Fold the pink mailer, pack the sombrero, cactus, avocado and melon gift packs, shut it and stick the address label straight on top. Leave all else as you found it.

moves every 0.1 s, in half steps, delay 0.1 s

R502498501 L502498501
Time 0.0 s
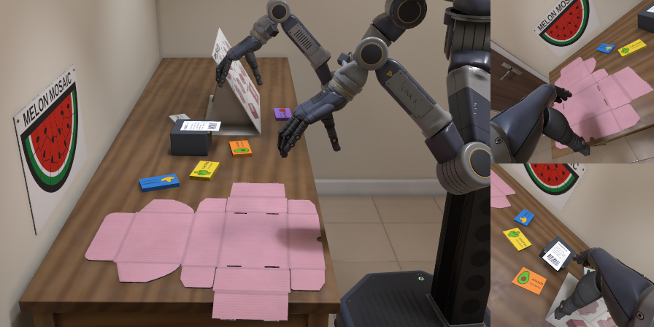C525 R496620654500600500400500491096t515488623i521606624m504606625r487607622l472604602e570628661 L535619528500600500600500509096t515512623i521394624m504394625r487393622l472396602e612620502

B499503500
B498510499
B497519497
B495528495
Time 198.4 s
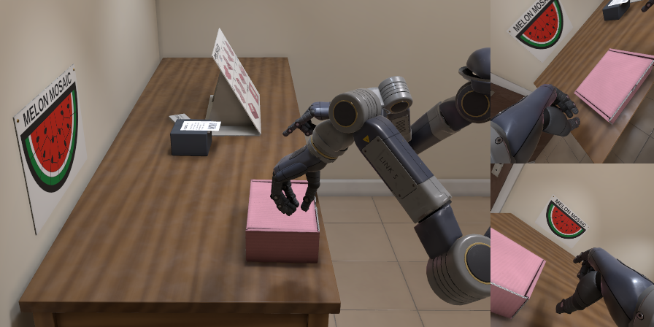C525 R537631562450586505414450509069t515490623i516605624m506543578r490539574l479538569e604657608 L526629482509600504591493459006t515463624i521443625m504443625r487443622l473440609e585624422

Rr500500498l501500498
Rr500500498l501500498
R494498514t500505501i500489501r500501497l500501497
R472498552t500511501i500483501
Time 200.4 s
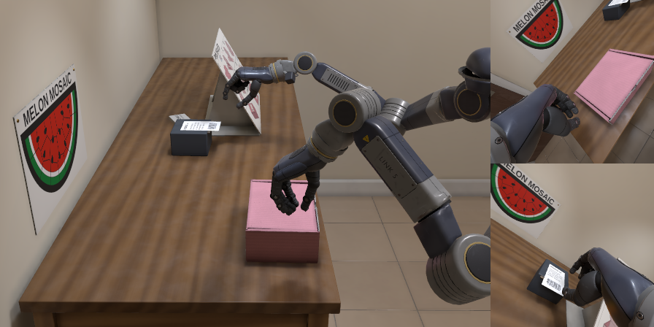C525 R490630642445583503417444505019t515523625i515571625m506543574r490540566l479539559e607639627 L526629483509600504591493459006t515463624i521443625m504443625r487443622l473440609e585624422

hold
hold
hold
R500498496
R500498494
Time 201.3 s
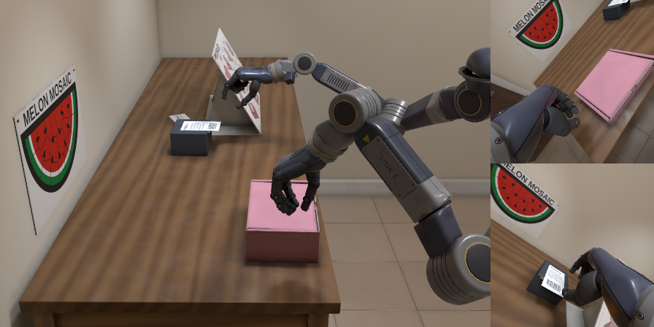C525 R490630641444583503417444505020t515523625i515571625m506543575r490540566l479539559e607639627 L526629482509600504591493459006t515463624i521443625m504443625r487443622l473440609e585624422

R482568500502498522500
R478582502500498526500
R478574502502500526500t500503499i500497500
R478554502502502518500t500506499m500500499r500500499
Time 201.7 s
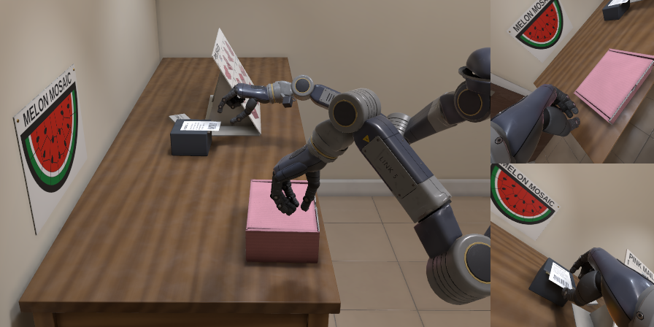C525 R485645642430572503428430504019t515523625i515571625m506543575r490540566l479539559e610651619 L526629483509600504591493459006t515463624i521443625m504443625r487443622l473440609e585624422

R474530502500500510500t500505500i500498500m500501500r500499500
R472512502500500506500t500501500r500499500
R474502500t500505499i500494499m500500499r500500499l500500499
R486498498t500501500i500499500m500499500r500501500l501500500
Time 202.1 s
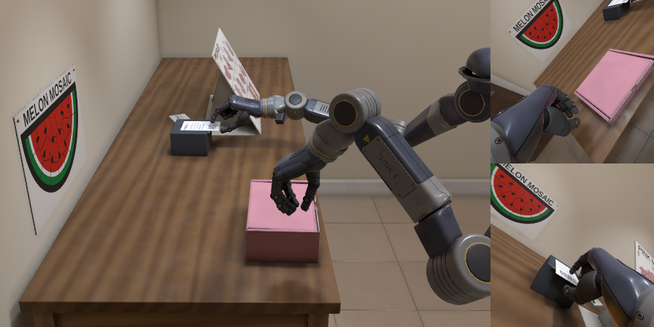C525 R478650642427568503432427504013t515528624i516568625m506544574r490540566l479539559e605651616 L526629482509600504591493459006t515463624i521443625m504443625r487443622l473440609e585624422

Rt500506499i500495499m500500499r500501499l500500499
Rt500498501i499500501m500500501r500500501l500500501
Rt500502500i500497500m500501500r500500499l500501500
Rt500500501i500500501m500500501r500500501l500500501
Rt500503499i500497499
Rt501508498i501492498m500500498r500500498l500500499
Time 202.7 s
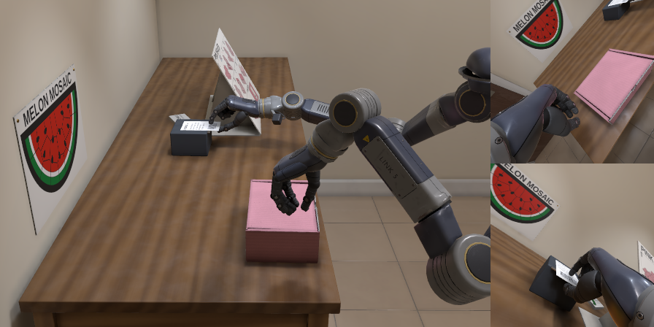C525 R478650642427568504432427504008t515531624i515564625m506543574r490540566l478539560e604651616 L526629482509600504591493459006t515463624i521443625m504443625r487443622l473440609e585624422

Rt500502500i500498500m500501500r500500499l501500500
Rt500504499i500496499m500500499r500500499l501500499
Rt499496501i499503501m500500502r500500501l500500501
Rt500503499i500497499m500499500l500500499
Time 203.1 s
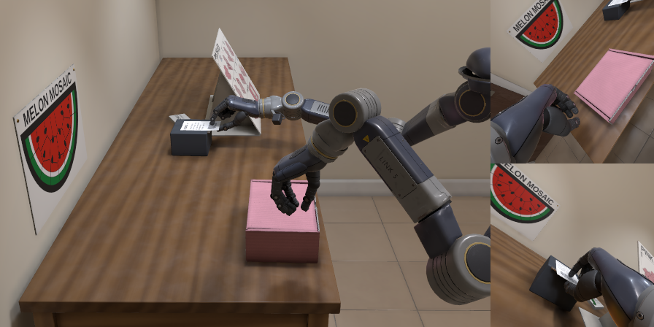C525 R478650642427568504432427504001t515535623i516560624m506544573r490540565l479539559e604651616 L526629482509600504591493459006t515463624i521443625m504443625r487443622l473440609e585624422

Rt500498501i500501501m500500501r500500501l500500501
Rt500502500i500499500
Rt501506498i501494498m500500498r500500498l500500498
Rt500501500i500499500m499500500r499500500l501500500
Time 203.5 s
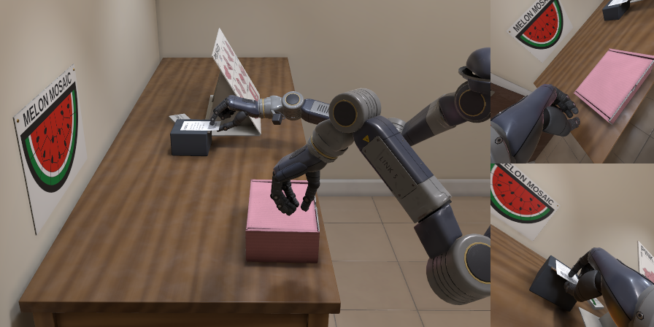C525 R478650642427568504432427504000t515537623i516559624m506544574r490540566l479539559e604651616 L526629482509600504591493459006t515463624i521443625m504443625r487443622l473440609e585624422

Rt500504499i500496499m500500498r500500499l500500499
Rt500507498i501492498m500500497r500500497l500500498
Rt501511496i502490496l501500497
Rt501509497i502490496m500500497
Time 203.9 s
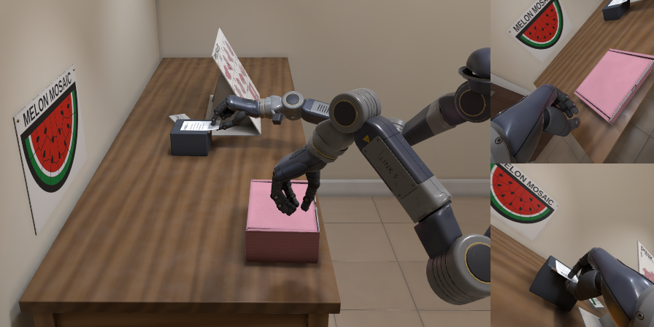C525 R478649642427568504432427504000t516541622i516556624m506544570r490540563l479539557e604650616 L526629482509600504591493459006t515463624i521443625m504443625r487443622l473440609e585624422

Rm500500497r500500497l501501498
Rt500506498m500500497l500500498
R502498498m500500497r500500497l500500498
R502486498m500500497r500501497l500500498
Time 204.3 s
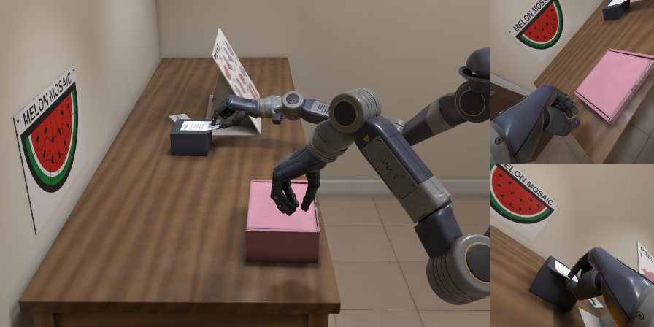C525 R478649642427568504432427504000t516541622i517556624m506544567r490540560l479539554e604650616 L526629482509600504591493459006t515463624i521443625m504443625r487443622l473440609e585624422

R500474498t501506498m500500497l500501498
R498466500i501491497m500500497r500501498l500501498
R498462500t501506498m500501498r500501498e494478514
R496462498l500501499
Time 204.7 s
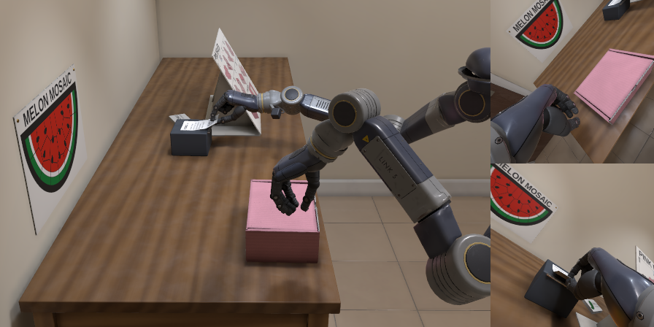C525 R477644642427568503432427504000t516542622i517553623m506544564r490541557l478540552e603647618 L526629482509600504591493459006t515463624i521443625m504443625r487443622l473440609e585624422

R494466500t501507498m500501499r499501499
R490468500r499502499l500501499
R490468500
R500458498
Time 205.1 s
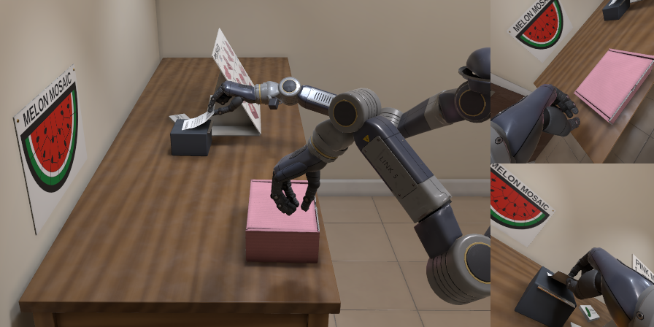C525 R475637643427568504432427504000t516542622i517553623m506545563r490543556l478542551e601643620 L526629482509600504591493459006t515463624i521443625m504443625r487443622l473440609e585624422

R512450498i501492497
R518444498
R518446496
R516446498
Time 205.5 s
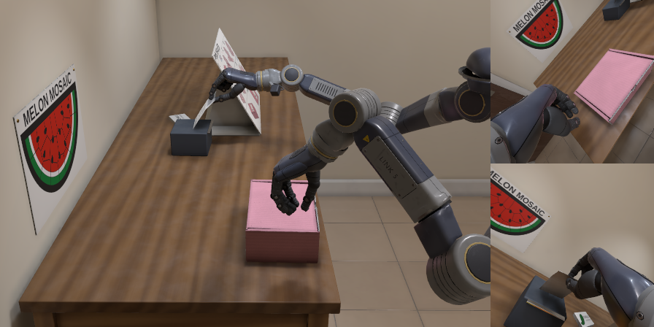C525 R477626642427568504432427504000t516542622i517553623m506545563r490543556l478542551e602640623 L526629482509600504591493459006t515463624i521443625m504443625r487443622l473440609e585624422

R516450498e502476518
R512468498
hold
hold
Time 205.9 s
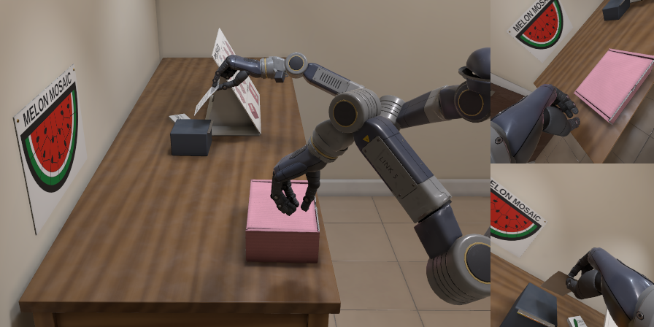C525 R479619642427568504432427504000t516542622i517553623m506545563r490543556l478542551e603637625 L526629482509600504591493459006t515463624i521443625m504443625r487443622l473440609e585624422

hold
R520500460 L484500524500496500500
R540500422500500502500 L468500552500494500500
R548500410t502508497 L462498562500496500500
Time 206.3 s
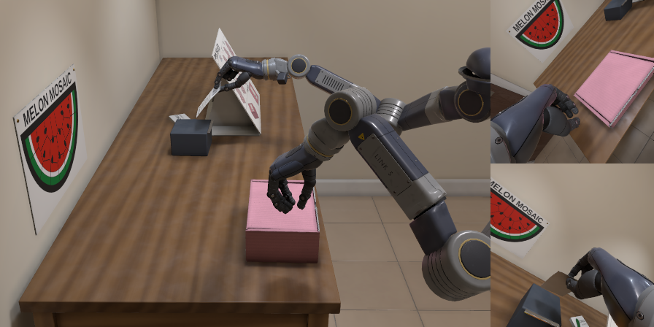C525 R483619634426568504432426504000t516542622i517553623m506545563r490543556l478542551e606642624 L522629488509599504592493461006t515464624i521443625m504443625r487443622l473440609e581622427

R548502410500500502500 L462498562500496500500
R548502410 L462500560500494502500
R548500410500498502500 L464500556500494502500
R548500410 L480498534
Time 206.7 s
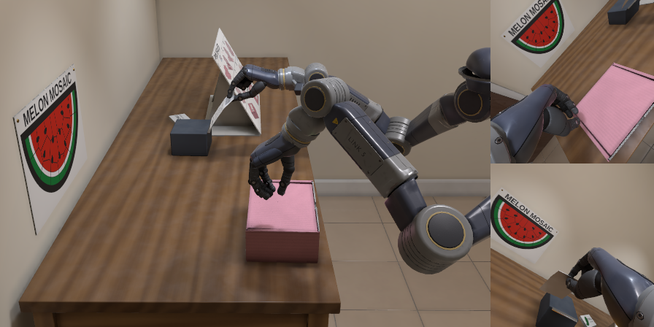C525 R493620615425566504434425504000t516542622i517553623m506545563r490543556l478542551e610653618 L514629502510599504593492465006t515464624i521443625m504443625r487443622l473440609e574618438

R548500410500500502500 L496498510e496492506
R548500408500500502500
R546500408500498502500
R546502410500498502500
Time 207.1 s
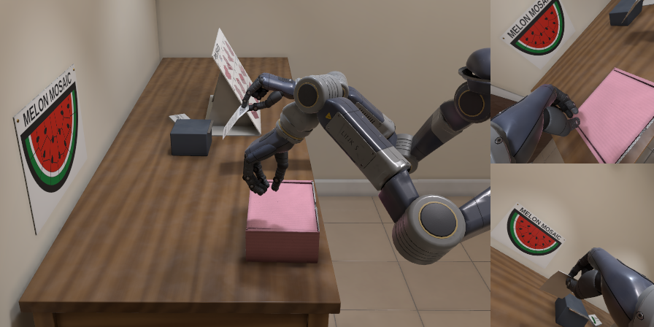C525 R504620595424565503435424503000t516542622i517553623m506545563r490543556l478542551e612662609 L513629503509600504593493465006t515464624i521443625m504443625r487443622l473440609e574617439

R546504412500500502500
R546502412e504522462
R548502410502500502500e504518464
R548502410
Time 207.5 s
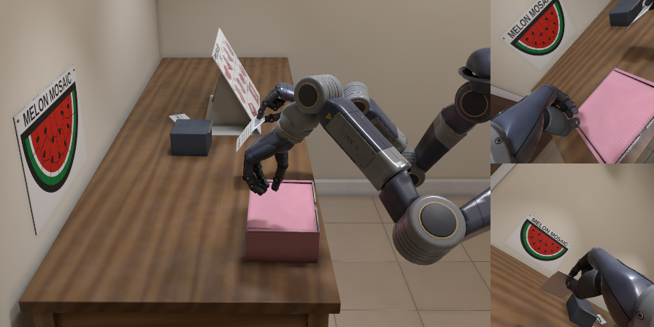C525 R514621575423563504437423503000t516542622i517553623m506545563r490543556l478542551e614668599 L513629503509600504593493465006t515464624i521443625m504443625r487443622l473440609e574617439

R546502412500498502500
R546500412
R546502412500500502500
R544504410500500506500e496508464
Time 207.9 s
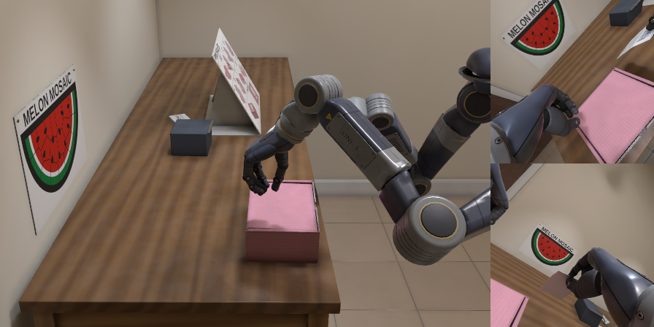C525 R524622556422562503438422503000t516542622i517553623m506545563r490543556l478542551e613672590 L513629503509600504593493465006t515464624i521443625m504443625r487443622l473440609e574617439

R540506410500500510500
R528512416500500518500
R516518422502500530500
R506522430502500536500
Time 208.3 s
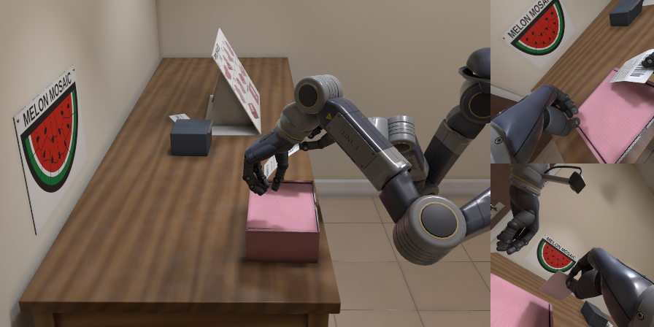C525 R529624537414550504450414503000t516542622i517553623m506545563r490543556l478542551e619676582 L513629503509600504593493465006t515464624i521443625m504443625r487443622l473440609e574617439

R502524436502500536500
R500528440502500536500e524508492
R500532444502500534500
R504536462502500524500
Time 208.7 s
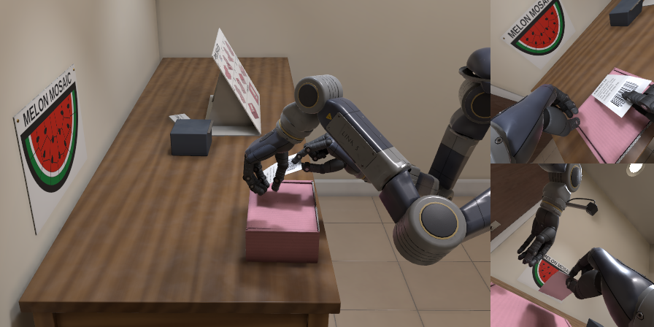C525 R529629523404526505474404501000t516542622i517553623m506545563r490543556l478542551e625678579 L513629503509600504593493465006t515464624i521443625m504443625r487443622l473440609e574617439

R506538480500498514500
R506534494
R506530500500500500500
R506526502500500496500
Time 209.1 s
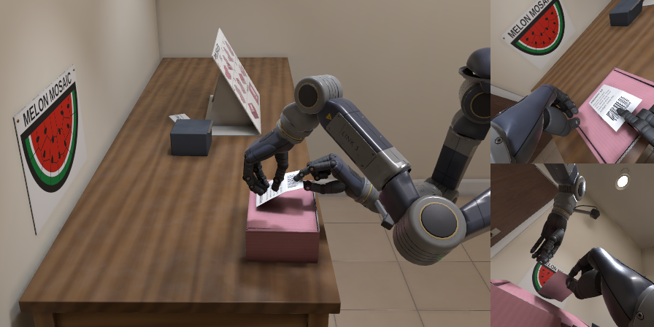C525 R530637521402520504480402501000t516542622i517553623m506545563r490543556l478542551e629679579 L513629503509600504593493465006t515464624i521443625m504443625r487443622l473440609e574617439

R506526502500500492500
R508524502500500488500
R508520500500500488500
R504512500500500492500
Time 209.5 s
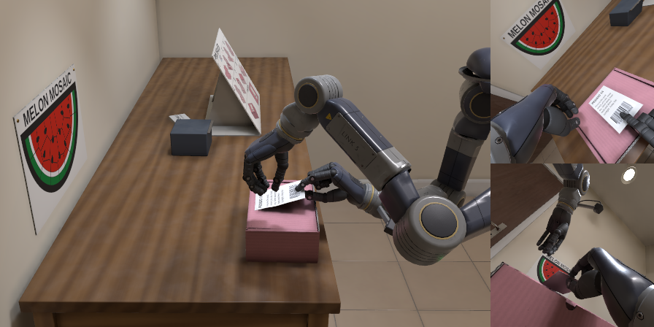C525 R531643521404528504472404501000t516542622i517553623m506545563r490543556l478542551e634680578 L513629503509600504593493465006t515464624i521443625m504443625r487443622l473440609e574617439

hold
hold
hold
hold
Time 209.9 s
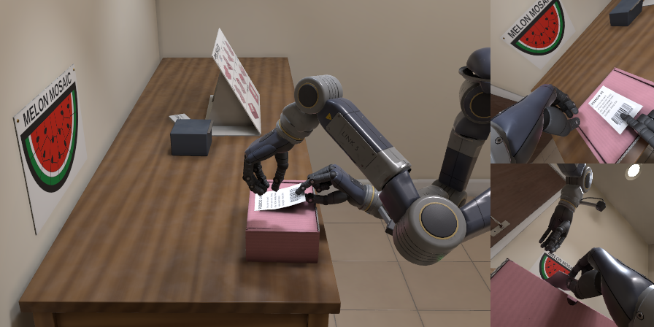C525 R531644520404529504471404501000t516542622i517553623m506545563r490543556l478542551e634680578 L513629503509600504593493465006t515464624i521443625m504443625r487443622l473440609e574617439

hold
R502498504
R502498506
hold
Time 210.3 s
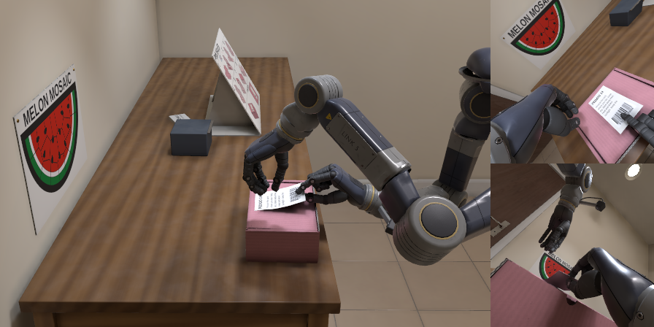C525 R531644521404529504471404501000t516542622i517553623m506545563r490543556l478542551e634680578 L513629503509600504593493465006t515464624i521443625m504443625r487443622l473440609e574617439

hold
hold
R502498500 L500516530
L500534562
L502540574
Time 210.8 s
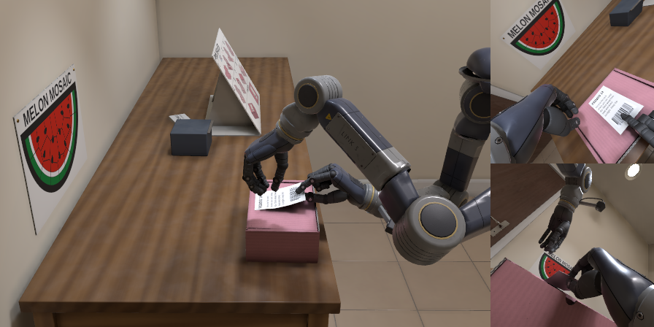C525 R531643521404529504471404501000t516542622i517553623m506545563r490543556l478542551e634680578 L513632507509600504593493465006t515464624i521443625m504443625r487443622l473440609e573618443

L502540568
L502538552
L502536536
L502532522e500512510
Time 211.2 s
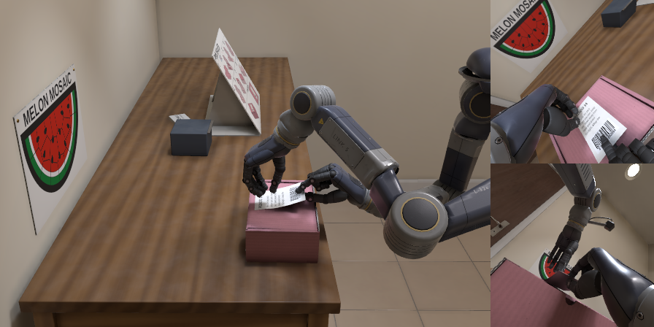C525 R531643521404529504471404501000t516542622i517553623m506545563r490543556l478542551e634680578 L513641520509599504593493465006t515464624i521443625m504443625r487443622l473440609e572622450

L502530514e502512504
L504524506e504512498
L504518504
R500496502500502496500 L502514500
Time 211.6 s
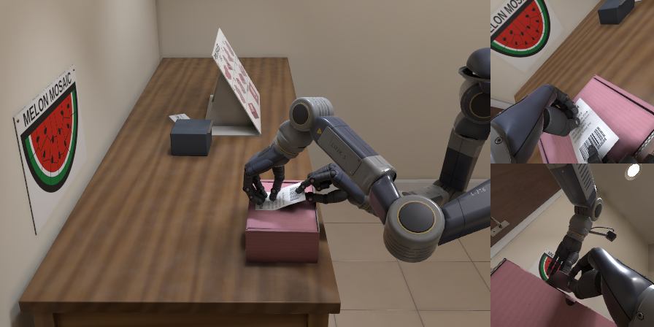C525 R531643521404529504471404501000t516542622i517553623m506545563r490543556l478542551e634680578 L513647523509600504593493465005t515464624i521443625m504443625r487443622l473440609e572624450

R498494502500502492500t502506498i501494498 L502516500
R498494500500500490500t500502499i500498499 L502516500i500499501
R498494500500500490500t500499500i500501500 Lm500497502
R496492502498500490500t500498500i500502500 L504516498
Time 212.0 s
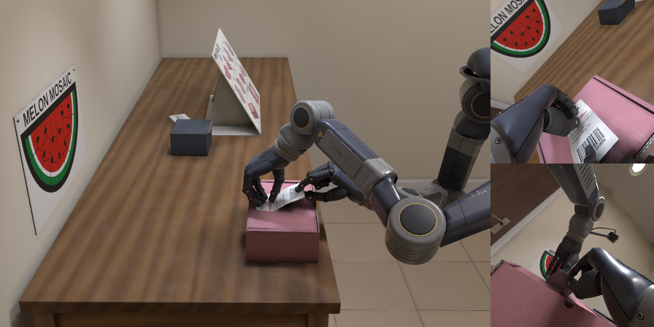C525 R531643521406535504465406501000t516542622i517554624m506545563r490543556l478542551e631679578 L512647523508600505594494465003t515463624i521445624m504446624r487443622l473440609e572624450

R496492502498500490500t500499500i500501500 Li501497502m500496503
R496494502500500490500t500498500i500501500 Li501496502m500495503
R496494502500500490500t499496500i499504500
R496494502500500490500t499487501i499509501m500499505r500498504l501498504 Li500495501m499494503
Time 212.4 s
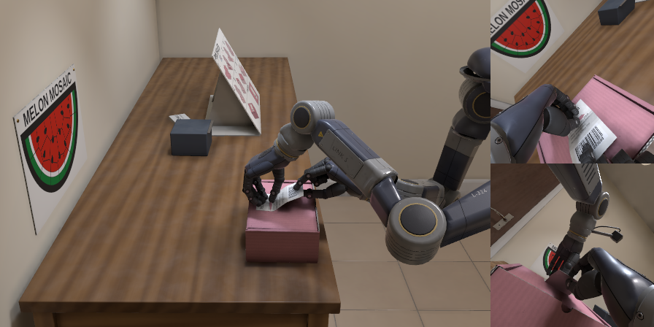C525 R530641521409542504458409502000t516540622i517555624m506545563r490543556l478542551e627679578 L512647523507600505594495465003t515464624i521446625m504446624r487443622l473440609e572624450

R498492502500500490500t499484502i499510502m500499504r500499504l500499503 Li500494501
R508494502500500492500t498484502m500499508r500498507l501498506 Lm499493503
R516498500500500496500t498488501i499504500m500500504r500500504 Li501494502
R520500500500500498500i499502500m500501504r500500504l500500503 Li501493502m500492504
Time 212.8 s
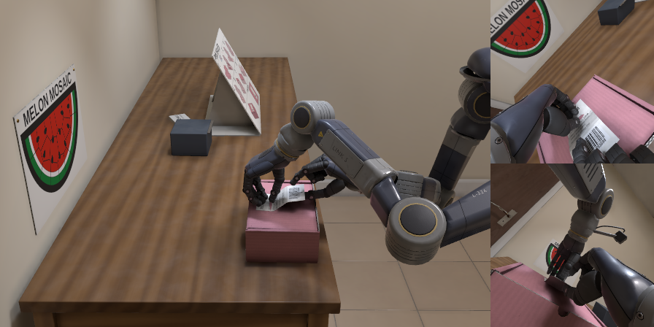C525 R531641522412548504452412502016t517524624i516566625m507544569r490541561l478540556e626678578 L512647523508600505593495465004t515464624i521445625m504445624r487443622l473440609e572624450

R524498500500500498500t499501500m500500502r500500502l500500502
R522500498500500496500t500506500m500500502r500500502 Li501493502m500492504
R520500498m500500502 Li501493502m499491504
Rm500500502r500500501l501500501
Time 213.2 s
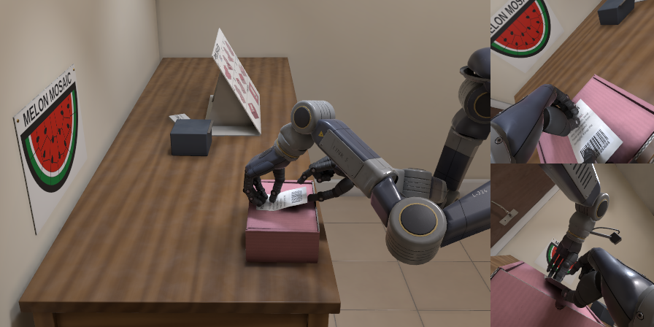C525 R536640521413550504450413502017t515523624i515567625m507544572r490541564l478539558e629679577 L513647523508600504593494465004t515464624i521444625m504445624r487443622l473440609e572624450

Rt500502500r500499501 Li501492502m499491505
Lm499491505
R500500500r500499501 Lm500490505
hold
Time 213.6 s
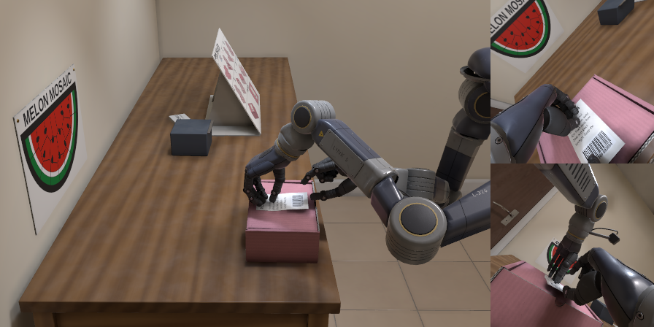C525 R536641521413550504450413502014t515526624i515567625m507544573r490540566l479539559e629679577 L513647523508600504593494465005t515464624i521443625m504444624r487443622l473440609e572624450

hold
Li500493502m500489505
R500502500
Lm499489505
Lm499488505
Li500493503
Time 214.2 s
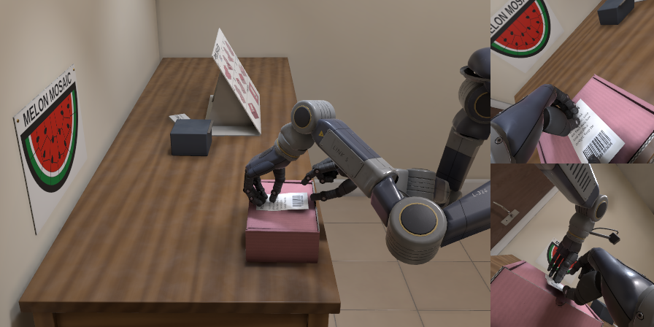C525 R537641521413550504450413502014t515526624i515567625m507544573r490540566l479539559e629679577 L513647523508600504593494465005t515464624i521443625m504444624r487443622l473440609e572624450

Lm500488506
R500496516500500494500 L500516498
R502492546500500488500 L500514496
R500490564498500486500 L500512496i501493501
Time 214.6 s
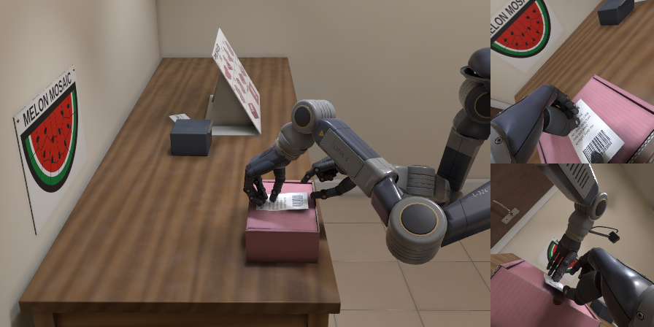C525 R537640526416553504447415502014t515526624i515567625m507544573r490540566l479539559e632679577 L513647523508600504593494465006t515464624i521443627m504443626r487443622l473440609e572624450

R494494566498500486500 L502510496m499488505
R486502556500500490500 L502510496
R482510548500500492500 L500510496i500497500m499489504
R486514534500500494500 Li500499500
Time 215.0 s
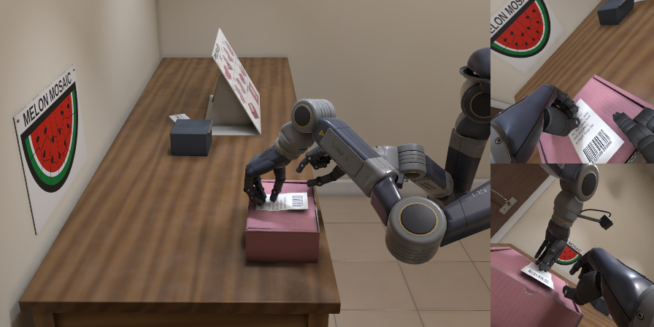C525 R534641538420560503440420503014t515526624i515567625m507544573r490540566l479539559e637680577 L513646523508600504593494465008t515464624i521438627m504442626r487443622l473440609e572624450

R492516516 Li500500499
R498518504 Li500501500
R500518502 Li500502499m499490503
R500514500 L514510494i500504499
